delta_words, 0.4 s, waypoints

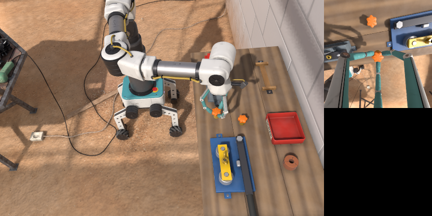R 121 913 651, -1 100 0, -65 -1 -76, 28, tips 0 -20 197, 16 10 198, -19 12 199. Base. Camera 1865, -9 80 60, 99 11 0

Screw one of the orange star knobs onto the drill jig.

R right 6 up 24 away 65 ccw 47 open 22t500538484i452476472m550465467 B500500500
